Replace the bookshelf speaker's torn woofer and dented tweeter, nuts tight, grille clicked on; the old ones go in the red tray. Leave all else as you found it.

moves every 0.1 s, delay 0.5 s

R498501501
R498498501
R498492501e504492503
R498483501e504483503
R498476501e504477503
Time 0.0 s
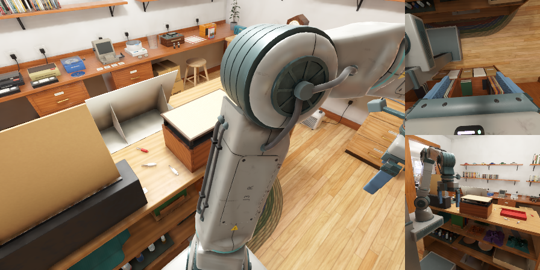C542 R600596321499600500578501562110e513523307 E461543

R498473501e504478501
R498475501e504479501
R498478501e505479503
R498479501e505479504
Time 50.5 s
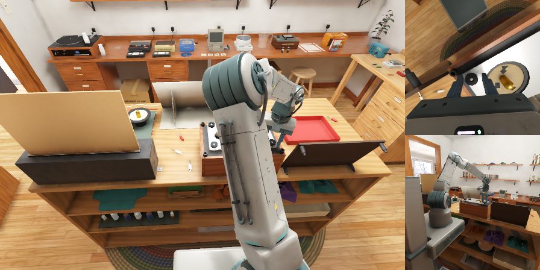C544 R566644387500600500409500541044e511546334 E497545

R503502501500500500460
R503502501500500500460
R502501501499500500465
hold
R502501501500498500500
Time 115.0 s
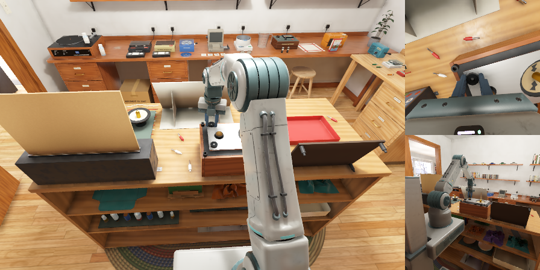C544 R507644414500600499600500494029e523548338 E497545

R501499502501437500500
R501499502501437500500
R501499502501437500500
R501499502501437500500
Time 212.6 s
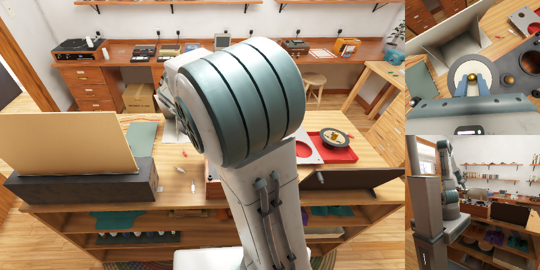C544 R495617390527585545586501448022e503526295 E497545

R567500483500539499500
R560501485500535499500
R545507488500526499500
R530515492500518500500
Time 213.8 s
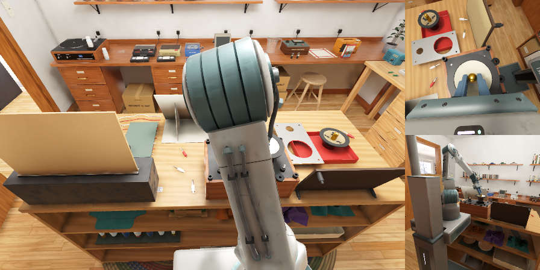C544 R555627373552585491484500401022e504531309 E497545

R501527504
R500533504
R500526503
R499516501
R500508501
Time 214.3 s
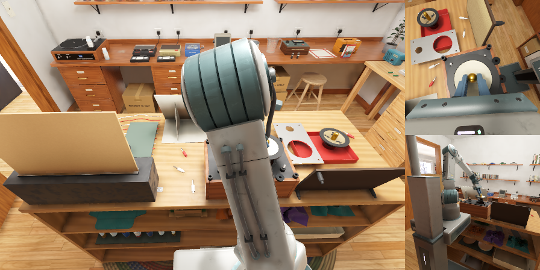C544 R555628373552585492484500401022e503532310 E497545

hold
R500501501
hold
hold
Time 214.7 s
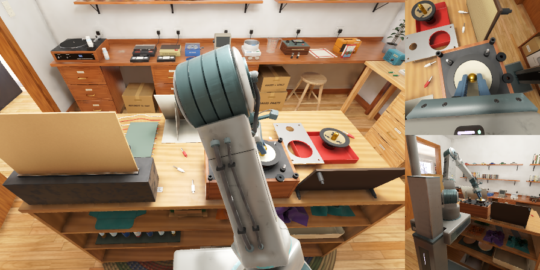C544 R555639374552585492484500401022e500537317 E497545

R500500502
hold
hold
hold
hold
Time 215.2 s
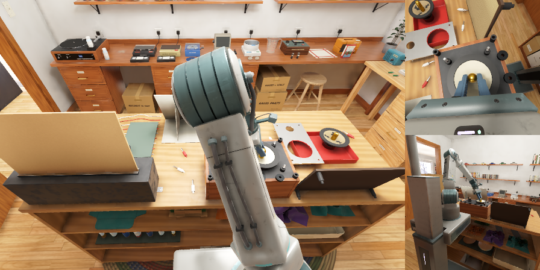C544 R555641374552585492484500401022e499537318 E497545

hold
R501499501
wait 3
R500504501
R500508501
R500510501
R500509502
hold
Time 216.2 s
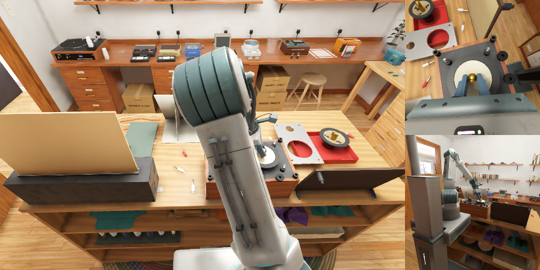C544 R555641374552585492484500401022e500537318 E497545

hold
R501507501
hold
hold
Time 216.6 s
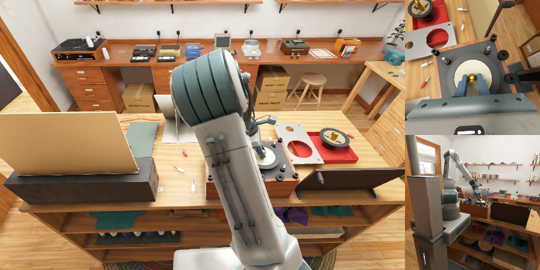C544 R555643374553585491484500401022e499539320 E497545

R501500501
R501493501
R502490501
R501491501
R500496502
hold
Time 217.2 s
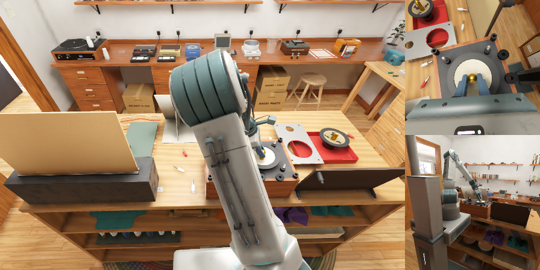C544 R555643374553585492485500401022e499539320 E497545

hold
hold
R498504502501500503500
R497509503503500506500
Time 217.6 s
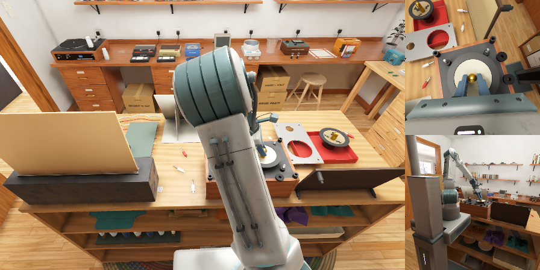C544 R555641373552585492484500401022e500537318 E497545

R498511503502500506500
R499509502
R499506502
hold
hold
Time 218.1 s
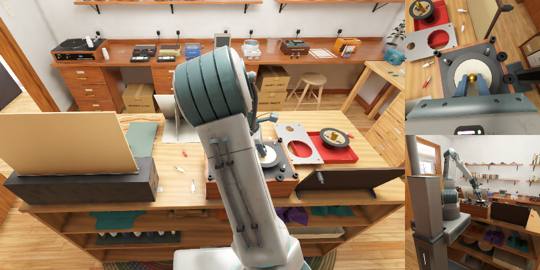C544 R555641373551586492484500401022e501537318 E497545

hold
hold
R501502502500500499516
hold
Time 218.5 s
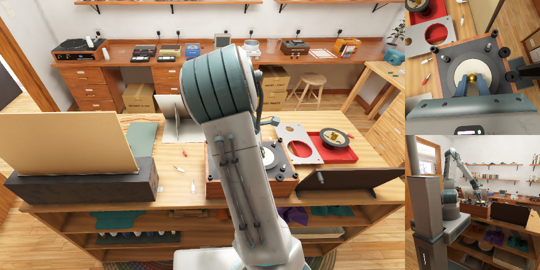C544 R554644374546588494484501401022e502537319 E497545

hold
R500501501
R500501501
hold
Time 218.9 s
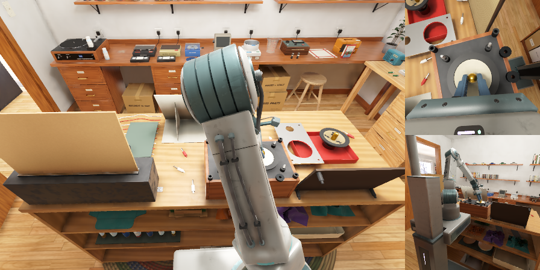C544 R554645374546589494484501401022e503537319 E497545

hold
R499487502
R497474502501500501516
R489472501501500505500
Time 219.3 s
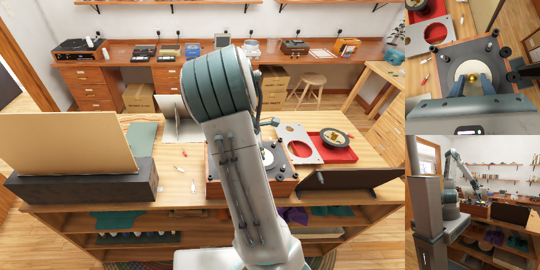C544 R555645374546588494484501401038e502537319 E497545

R478481500501500509500
R459492501501500516500
R444499501502500522500
R440502499503500524500
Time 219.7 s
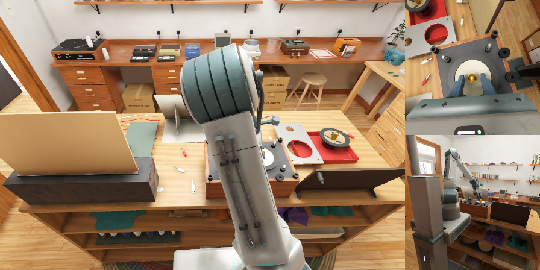C544 R554641374546588494484501401038e503536318 E497545

R445503500503500522500
R459503501502500517500
R473502501501500512500
R485502501500500507500
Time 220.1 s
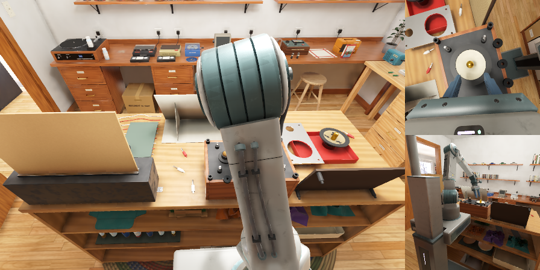C544 R543634374531595496484501401054e508530310 E497545

R491502501500500504500
R495502502
R498501502500500501500
hold
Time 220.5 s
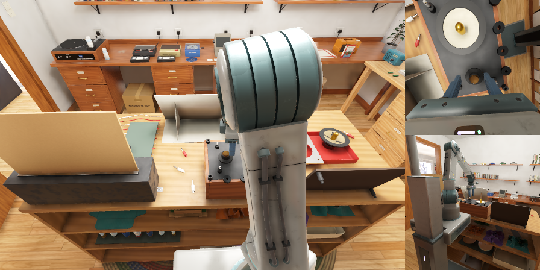C544 R523635373505600500484500401054e513527305 E497545

R500501501
hold
hold
R500502502
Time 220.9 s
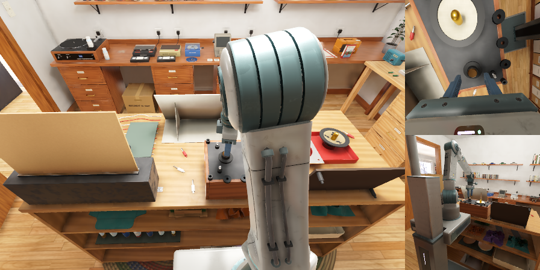C544 R520635373500600500484500401054e514527305 E497545

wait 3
R500512502
R500523502
R499530502
R499527502
R500518501
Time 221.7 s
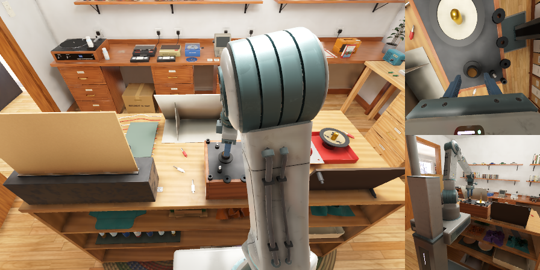C544 R519635373500600500484500401054e514527305 E497545

hold
hold
hold
R500501502500500500460
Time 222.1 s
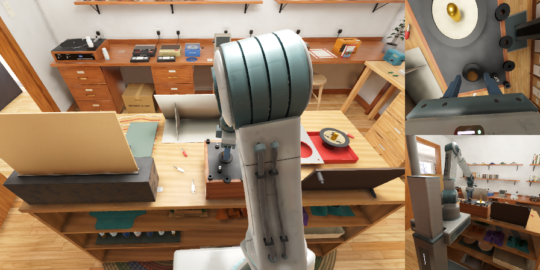C544 R519642373500600500484500401054e512529309 E497545

R500501502500500500460
R500501502500500500460
R500502502500500500490
R500501502500500500490
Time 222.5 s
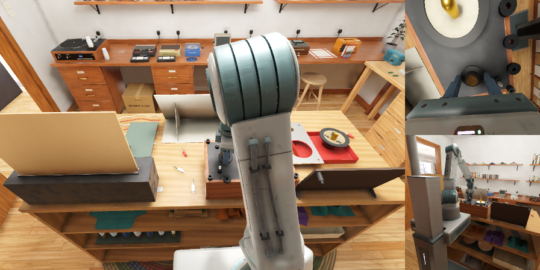C544 R519646373500600500484500401054e511530312 E497545

R500501502500500500490
hold
hold
hold
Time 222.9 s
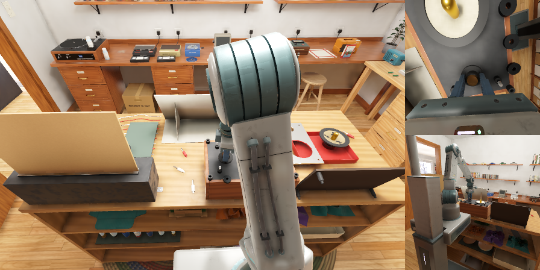C544 R519646373500600500484500401033e511530312 E497545

hold
R500487501
R501473502
R504463502500499500500
R509465503500498500500
R520474507500496500500
R534486509500493500500
R550495513499489500500
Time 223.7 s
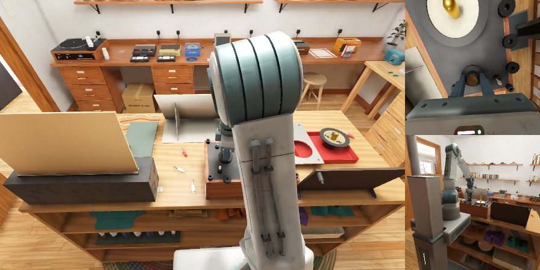C544 R519643373500600500484500401033e511530310 E497545

R559499515499487500500
R564500517500486499500
R565500516500486499500
R566502516500486499500
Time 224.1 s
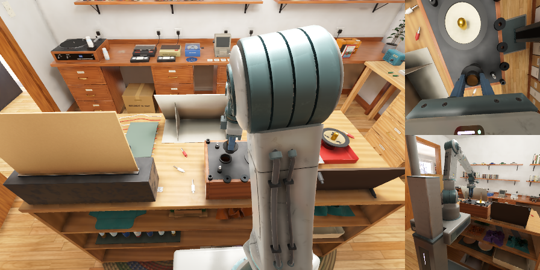C544 R524630374500600500488500401033e516526304 E497545

R566504516500485499500
R565507516500485499500
R563509516500486499500
R563514516500486500500e527514521
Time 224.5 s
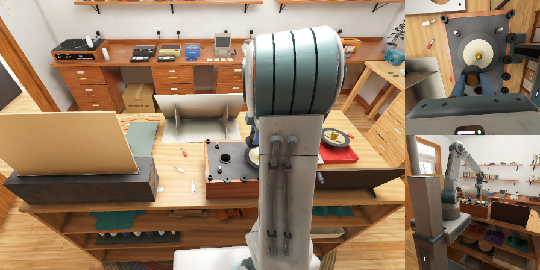C544 R547629379499600500507500400033e521528310 E497545

R562518516500486500500
R561523515501487499500
R560526515501487499500
R559527514500487499500
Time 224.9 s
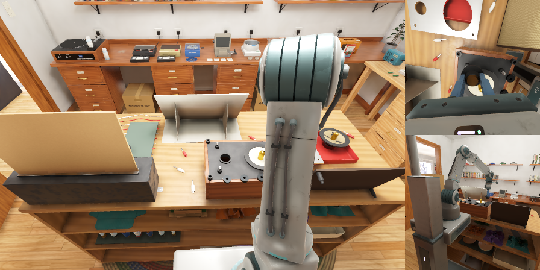C544 R573631385499600500527500404033e530533321 E497545

R559528515500487500500
R559528516500487500500
R559527515501487500500
R556526514501487499500
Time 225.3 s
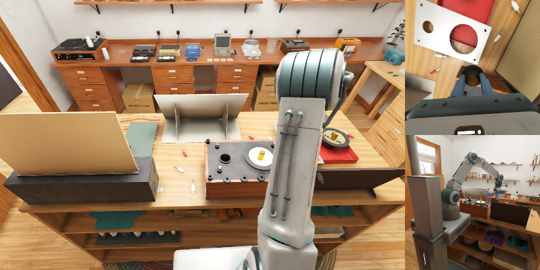C544 R598638390499600500544500410033e543542333 E497545

R550523513501489499500
R537518510500492499500
R525512508500495499500
R513506506500497500500
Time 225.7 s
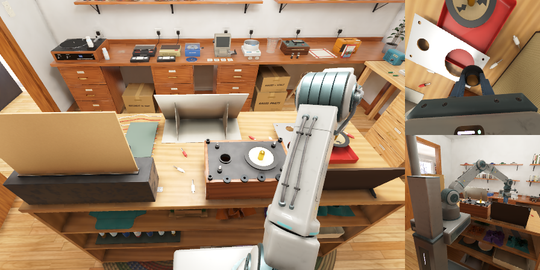C544 R621649396499600499560500420033e560557342 E497545

R507503504
hold
hold
hold
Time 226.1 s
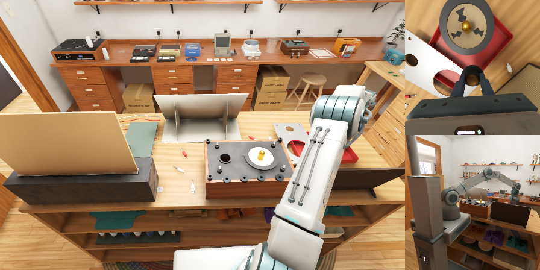C544 R639657399499600500570500429033e576573346 E497545

hold
R501511503
R502523504
R501536503
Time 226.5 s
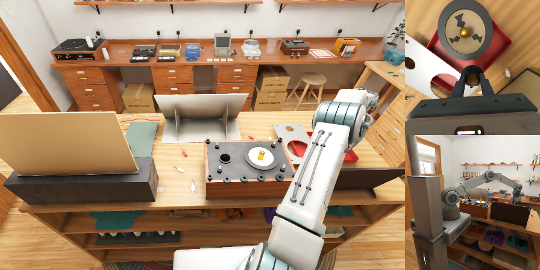C544 R641658400499600500572501430033e579578346 E497545

R501539502
R500533501
R501522502
R501511502
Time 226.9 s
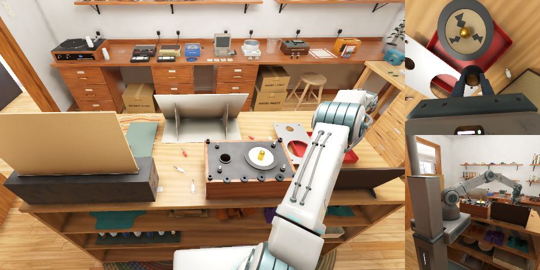C544 R642660400499600500572501430033e579578346 E497545

hold
hold
R501504502500500500516
hold
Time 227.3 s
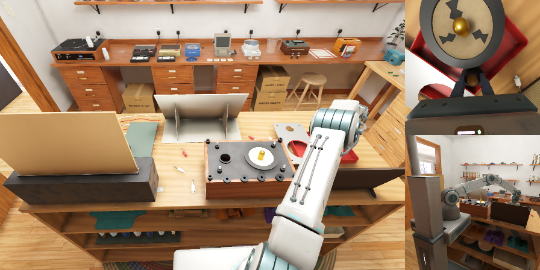C544 R641674400499600500572501430033e581585348 E497545

hold
hold
hold
hold
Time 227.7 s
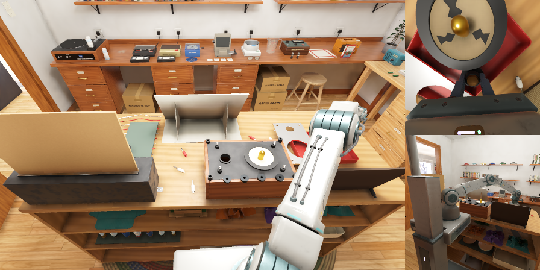C544 R642675401499600500572501430033e581586348 E497545

hold
hold
R499487502500499499500
R496474502500498499504
R484466502500495499500
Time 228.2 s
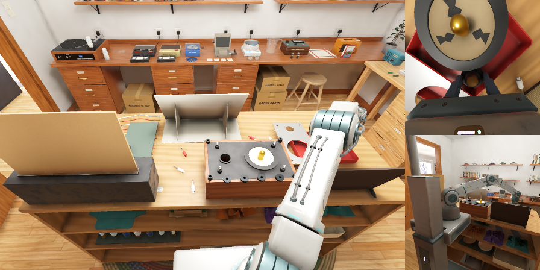C544 R642675401499600500572501430049e581586348 E497545

R471470502501492500500e473454492
R455472504502487499500e464446490
R444471504502484499500
R438471504502482499500
R438471504502482499500
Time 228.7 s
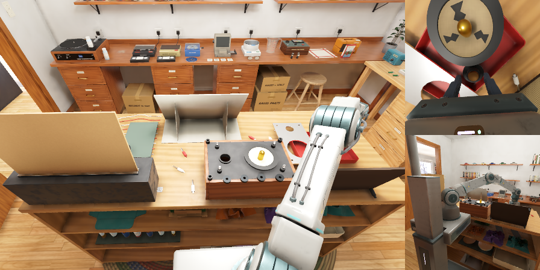C544 R640668401500600501573500431053e580582348 E497545

R440473504502483499500
R442474504501484499500
R451481503501486499500
R457488503501488499500
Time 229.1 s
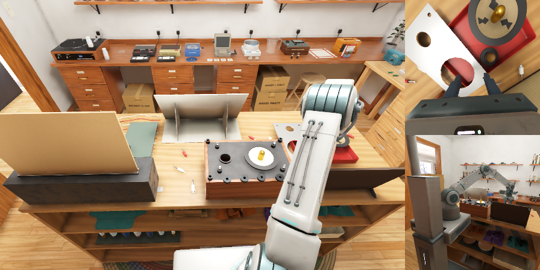C544 R622656402501600504584501446053e568565346 E497545

R454496503502487499500
R445499504502484500500
R435500504503482500500
R432500504503481500500
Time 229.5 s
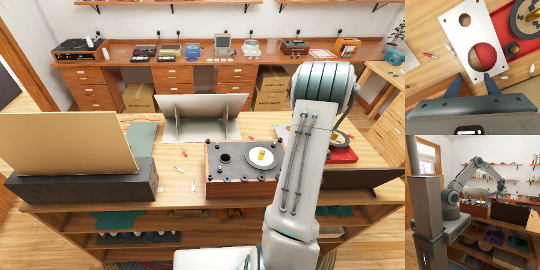C544 R598645403502600507594501467053e553550339 E497545

R430501504503480500500
R430501504503480500500
R429501504503480501500
R429500504503480501500
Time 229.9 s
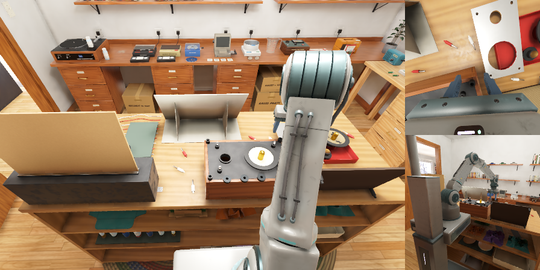C544 R578642403501599510599500487053e544543333 E497545

R429501504503480501500
R429501504503480501500
R429501504503480502500
R430501503502481502500e481495490
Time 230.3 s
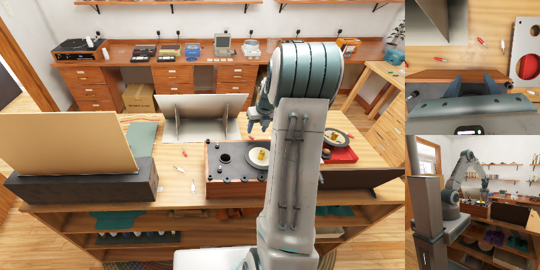C544 R550642404498599515599500514053e535538328 E497545

R432502503502482502500
R434504503502482502500
R433507503502481503500
R431509503502481503500
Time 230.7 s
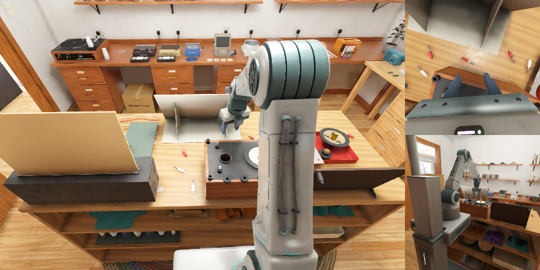C544 R522642406492598518591500541053e528536326 E497545

R429510503502480503500
R429510502502480503500
R430511502501480504500
R430511502501481504500
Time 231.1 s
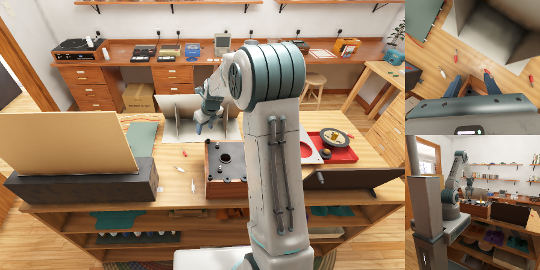C544 R495643406485597518578501562053e521538327 E497545

R429511503501481503500
R429510502502481503500
R429510502502480504500
R430510502502480504500
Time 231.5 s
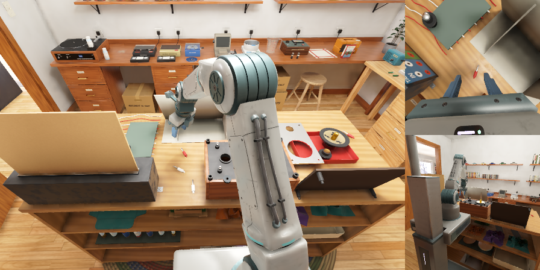C544 R467646407477596515558501581053e513543333 E497545

R430510502502481503500
R432511502502482503500
R441513501501484503500
R455515503501487503500
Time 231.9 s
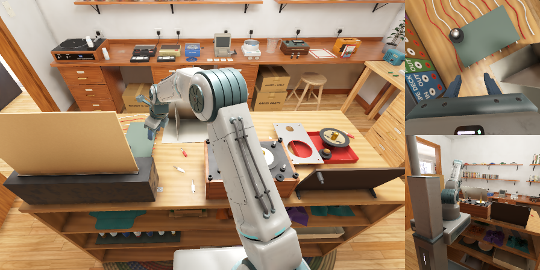C544 R439650407470595509534502594053e504554340 E497545

R472517503501492502500
R485517503
R494514502
R498509503
